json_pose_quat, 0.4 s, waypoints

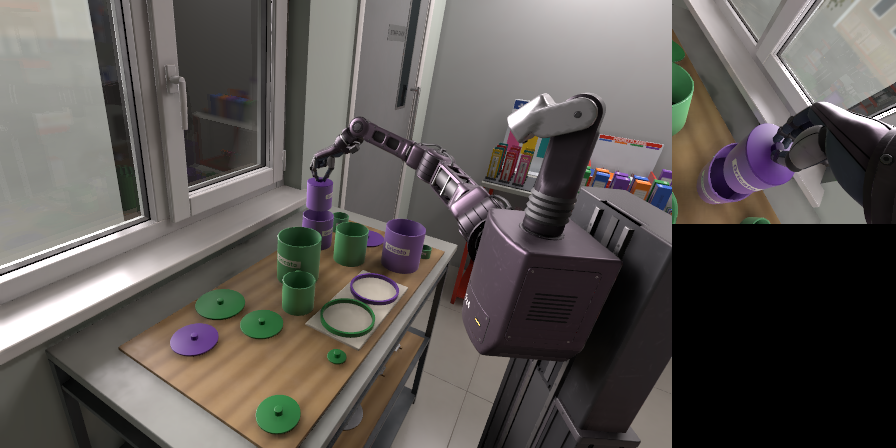R 438 -619 248, 8 0 -100, 99 -8 8, 8, tips 13 29 104, 20 50 106, 6 50 105, -9 36 47, -18 35 43. Base. Camera 399 581 667, -2 -90 -43, -100 -2 9
{"arm": {"position": [0.438, -0.619, 0.248], "rotation": [0.030, 0.735, 0.677, 0.029], "gripper": 0.008, "thumb": [0.013, 0.029, 0.104], "index": [0.020, 0.050, 0.106], "middle": [0.006, 0.050, 0.105], "ring": [-0.009, 0.036, 0.047], "little": [-0.018, 0.035, 0.043]}, "base": [0.000, 0.000, 0.000]}

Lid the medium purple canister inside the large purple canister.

{"arm": {"position": [0.438, -0.619, 0.234], "gripper": 0.000, "thumb": [0.015, 0.043, 0.099], "index": [0.018, 0.042, 0.103], "middle": [0.005, 0.046, 0.103]}}
